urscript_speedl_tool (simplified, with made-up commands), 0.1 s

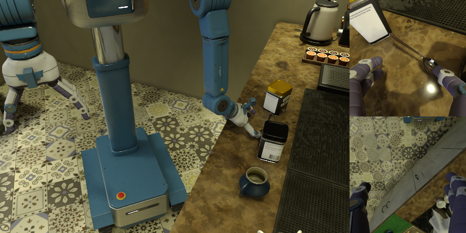R -262 382 466, 0 100 0, 94 0 34, 126, tips 0 -75 146, 12 74 147, -12 74 147. L 299 718 838, 71 64 29, 19 22 -96, 88, tips 0 53 145, 12 -51 147, -12 -52 147. Camera 1547, 0 63 78, 100 0 0

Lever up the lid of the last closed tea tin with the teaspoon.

right: speedl(in_tool([0.000, 0.000, 0.000, 0.00, 0.00, 0.00]), a=5)
right: rq_move(0)
right: set_thumb([0.000, 0.000, 0.000])
right: set_index([0.000, 0.000, 0.000])
right: set_middle([0.000, 0.000, 0.000])
left: speedl(in_tool([-0.029, -0.007, -0.033, 0.23, -0.08, -0.22]), a=5)
left: rq_move(73)
left: set_thumb([0.000, 0.000, 0.000])
left: set_index([0.000, 0.000, 0.000])
left: set_middle([0.000, 0.000, 0.000])
